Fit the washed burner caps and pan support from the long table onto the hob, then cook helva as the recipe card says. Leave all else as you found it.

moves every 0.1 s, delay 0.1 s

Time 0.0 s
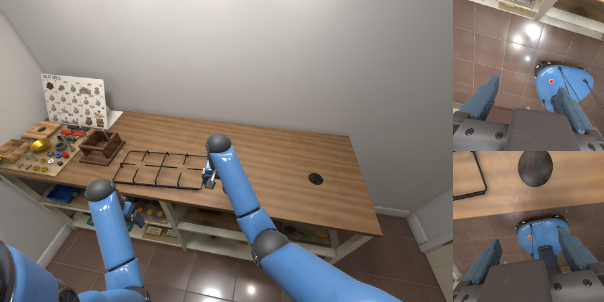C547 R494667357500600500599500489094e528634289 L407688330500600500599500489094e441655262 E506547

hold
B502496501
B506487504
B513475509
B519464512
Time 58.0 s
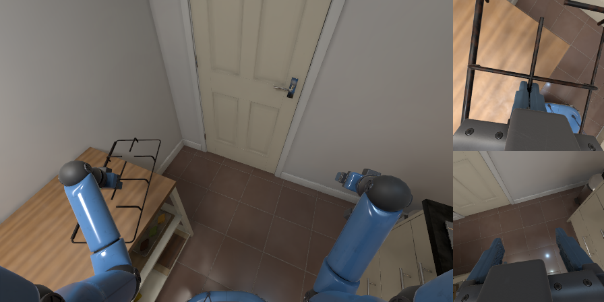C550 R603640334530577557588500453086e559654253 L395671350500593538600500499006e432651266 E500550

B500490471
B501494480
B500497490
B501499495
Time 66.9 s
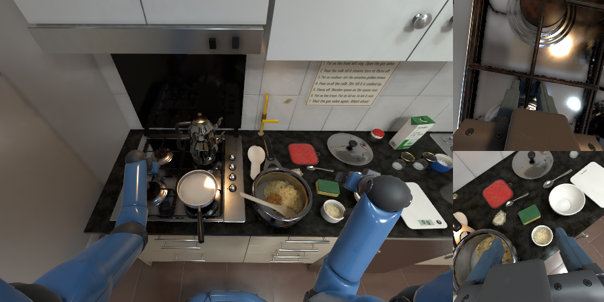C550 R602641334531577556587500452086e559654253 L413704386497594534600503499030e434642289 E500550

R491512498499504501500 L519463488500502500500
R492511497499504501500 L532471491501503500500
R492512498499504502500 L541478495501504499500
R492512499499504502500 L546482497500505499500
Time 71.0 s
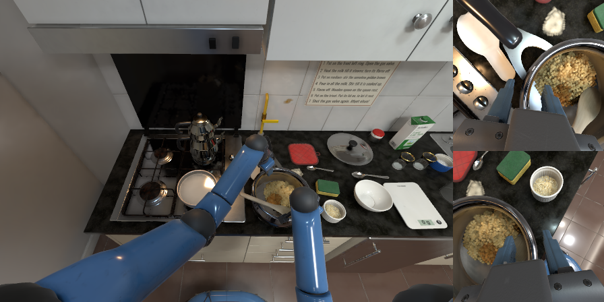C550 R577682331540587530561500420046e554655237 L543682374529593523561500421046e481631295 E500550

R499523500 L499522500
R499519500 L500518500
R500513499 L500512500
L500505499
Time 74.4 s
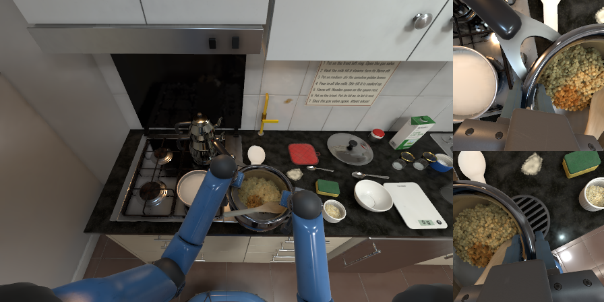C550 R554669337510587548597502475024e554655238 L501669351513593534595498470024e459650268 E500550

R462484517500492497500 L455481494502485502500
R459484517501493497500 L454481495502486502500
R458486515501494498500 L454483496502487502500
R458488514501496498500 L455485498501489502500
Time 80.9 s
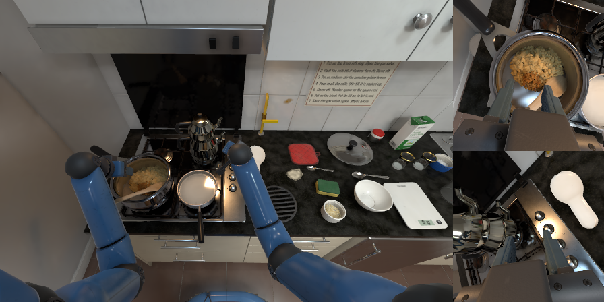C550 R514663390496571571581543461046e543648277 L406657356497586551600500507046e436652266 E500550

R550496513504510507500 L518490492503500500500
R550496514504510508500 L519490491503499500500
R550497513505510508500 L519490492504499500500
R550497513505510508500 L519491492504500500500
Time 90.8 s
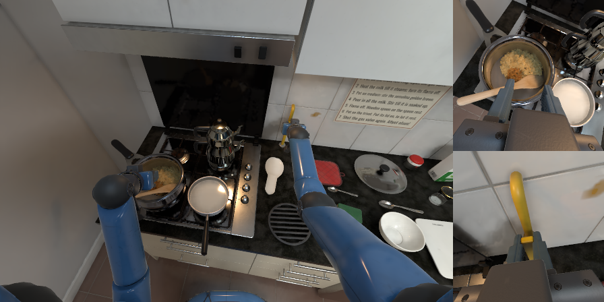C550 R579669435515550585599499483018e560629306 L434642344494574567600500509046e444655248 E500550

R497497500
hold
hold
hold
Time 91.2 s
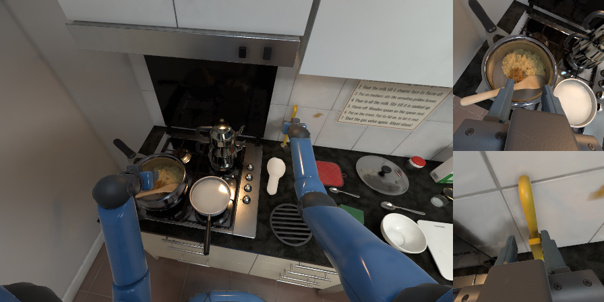C550 R580668436515550586599500483041e563629306 L435643344494574567600500509046e447655248 E500550

hold
hold
hold
hold
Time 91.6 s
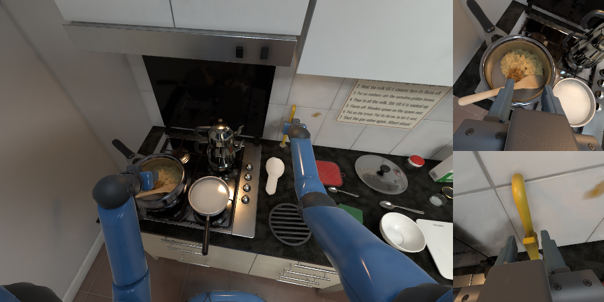C550 R579669435514550585599500483041e561629306 L434642344494574567600500509046e445655248 E500550

R498499499
R498499499
hold
hold
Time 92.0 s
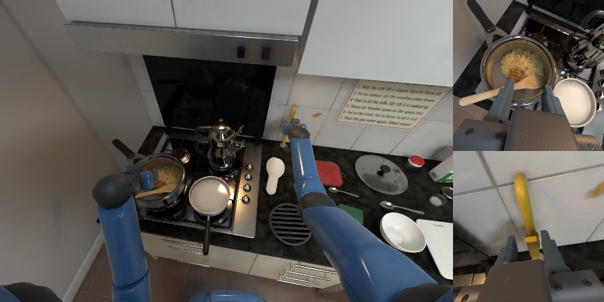C550 R579668435514550585599500483041e562629306 L435642344494574567600500509046e446655248 E500550

hold
hold
R497491487500501500494
R496484473
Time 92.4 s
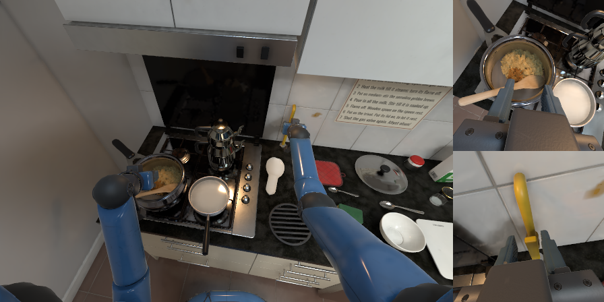C550 R579668435515550585599500483041e561631304 L434642344494574567600500509046e445655248 E500550

R498487467498501501500
R502492468496501502500
R507500470492502503500
R511509472489504503500
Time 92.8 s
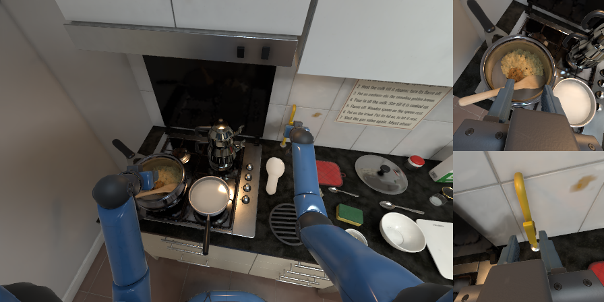C550 R579663421515554583598501481035e560640293 L434642344494574567600500509046e446655249 E500550

R514515473487505504500
R515519472485505505500
R516518472485506505500
R516517472485506504500
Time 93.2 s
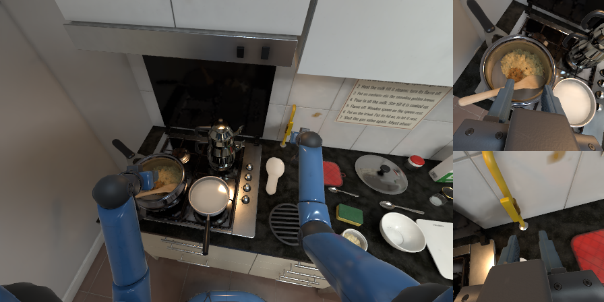C550 R585670408516571569597503474035e562641290 L434642344494574566600500509046e445655248 E500550

R516517471485505504500
R516517471485505505500
R516517471484506505500
R516517471484506505500
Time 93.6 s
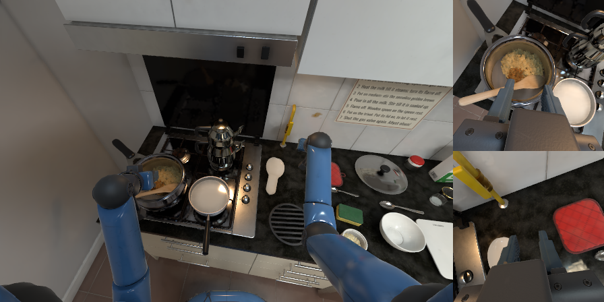C550 R592677396516585550594503465035e565641290 L434642344494574567600500509046e445655248 E500550

R515517471485505505500
R514515473486505504500
R508509483491503502500
hold
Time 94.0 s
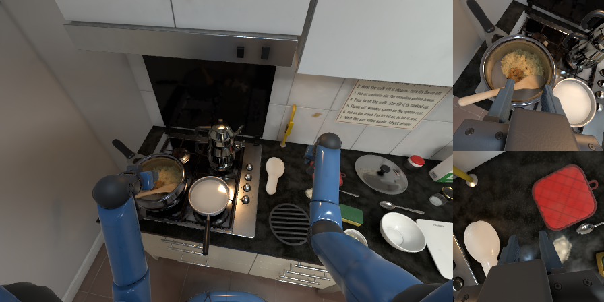C550 R598684384513595529591501458035e568640291 L434642344494574567600500509046e445655248 E500550

hold
hold
R500500500
hold
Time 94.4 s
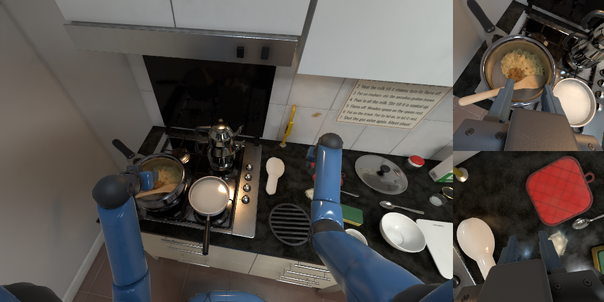C550 R598685384513595528591500458035e568640291 L434642344494574567600500509046e446655248 E500550

R502500500
R503500500
hold
R500500500
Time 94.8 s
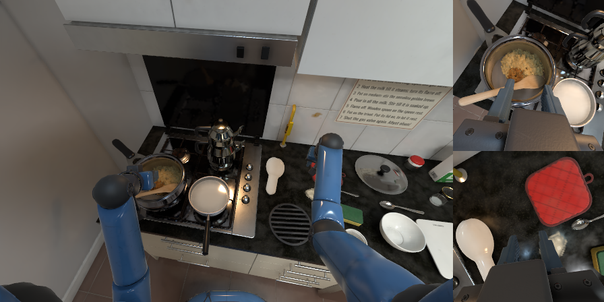C550 R599685384513595528591500458035e568640291 L434642344494574567600500509046e445655248 E500550

hold
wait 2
B496505506
B489512515
B481520524
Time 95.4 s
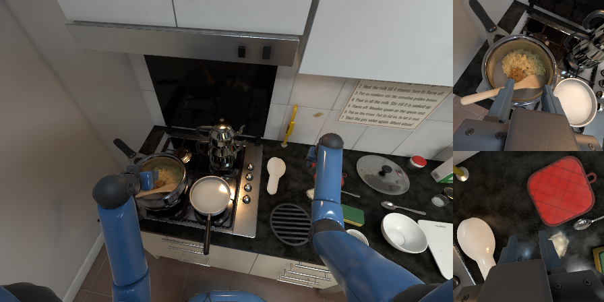C550 R598686383513595528591501458035e566640290 L434642343494575566600500509046e443655247 E500550

B475527531
B471532536
B468534540
B467534541
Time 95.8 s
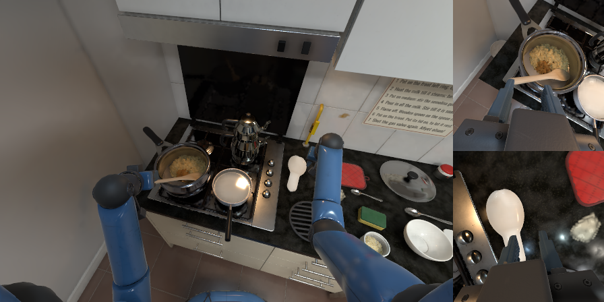C550 R599685384513595528591500458035e569640291 L435642344494574566600500509046e446655248 E500550

B469533539
B473529535
B477523529
B483517522
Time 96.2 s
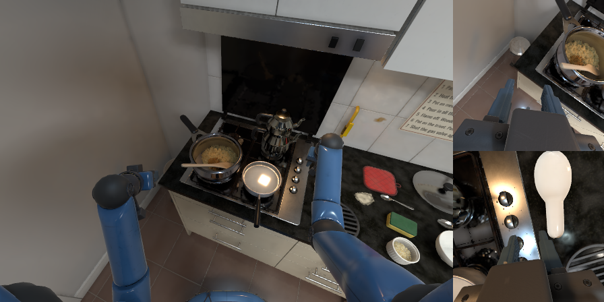C550 R599684384513595529591500458035e569640292 L435642344494574567600500509046e446655249 E500550

B491510513
hold
hold
hold
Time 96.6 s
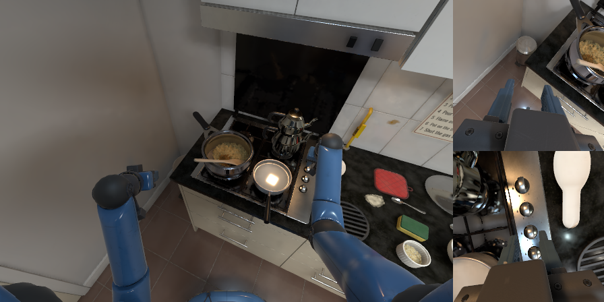C550 R599684384513595529591500458035e569640292 L435642344494574567600500509046e446655249 E500550

hold
hold
hold
hold
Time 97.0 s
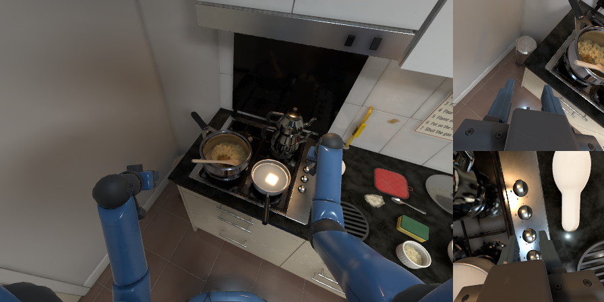C550 R599685384513595528591500458035e568640291 L434642344494574567600500509046e445655248 E500550

hold
hold
hold
R500513499493500503500
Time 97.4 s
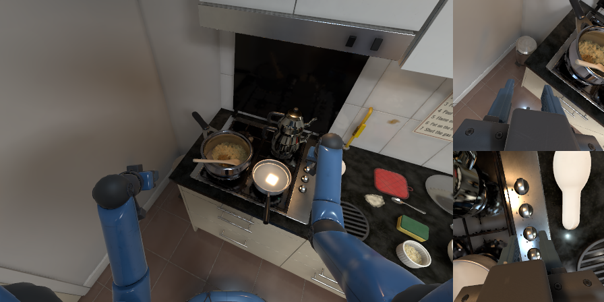C550 R599685384513595528591500458035e568640291 L434642344494574567600500509046e445655248 E500550

R497524497486500507500
R496527497484500508500
R496527497485500507500
R498529498488500505500
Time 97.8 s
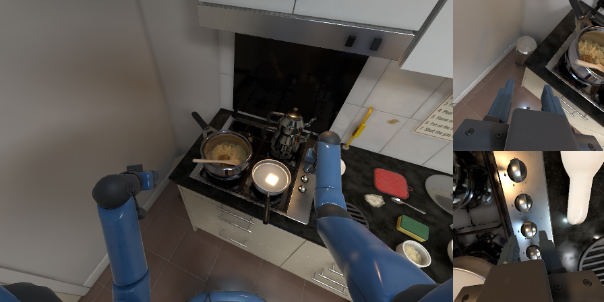C550 R598696383503600507591500458035e573630303 L434642344494574567600500509046e446655248 E500550

R499530498493500503500
R499526498497500502500
R499519498
R500510499
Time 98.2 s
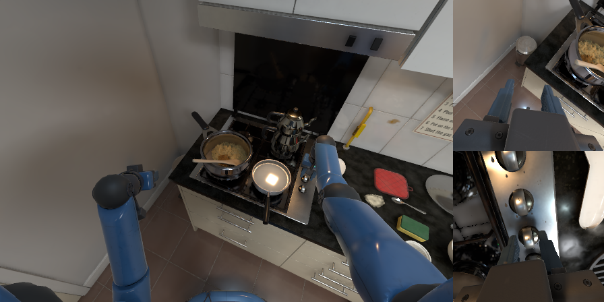C550 R597708382499600500591501458035e575621310 L434642344494574567600500509046e445655248 E500550

hold
hold
hold
hold
hold
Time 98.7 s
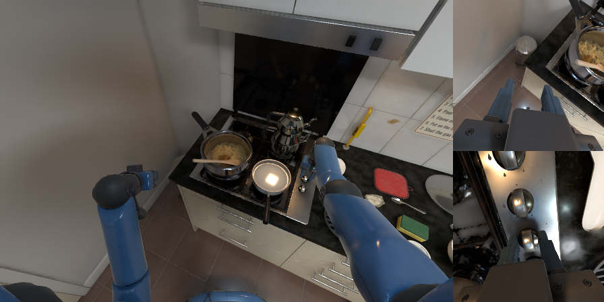C550 R597709382499600500591501458035e575620311 L434642344494574567600500509046e445655248 E500550

R499499500
hold
R499499499
hold
hold
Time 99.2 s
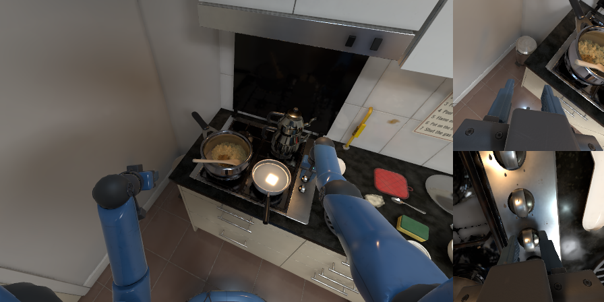C550 R597708382499600500591501458035e575621310 L434642344494574567600500509046e445655248 E500550

hold
R500500500500500500466
hold
hold
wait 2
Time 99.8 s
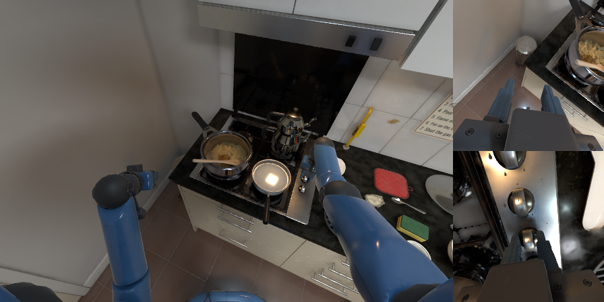C550 R597708382500600500591500458017e575621311 L434642344494574567600500509046e445655248 E500550

hold
hold
hold
R499500500500478500500
R499500500500456500500
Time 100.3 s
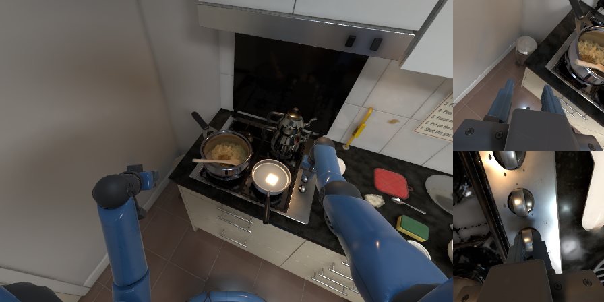C550 R597708382500600500595500470017e575621311 L434642344494574567600500509046e445655248 E500550

R500500500500449500500
R500500500500448500500
R500500500500448500500
R500500500500448500500
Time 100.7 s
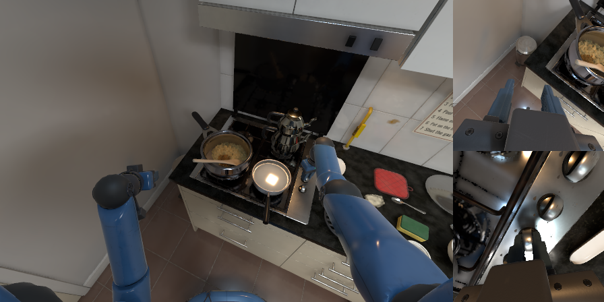C550 R597708382500600500589501546016e575620311 L435642344494574567600500509046e446655248 E500550

R500500500500448500500
R501500500500452500500
R501500500500470500500
R501500501500489500500
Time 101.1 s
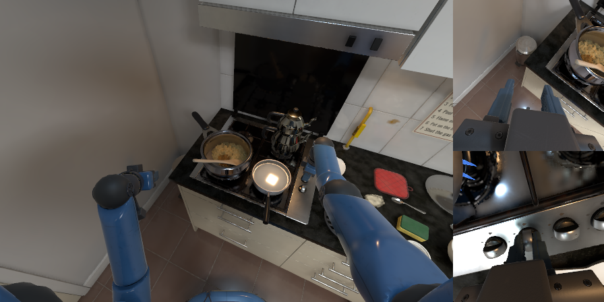C550 R597708382500600499542501591016e575620311 L435642344494574567600500509046e446655248 E500550

hold
hold
L508504506500497493489
L515509512501494487500
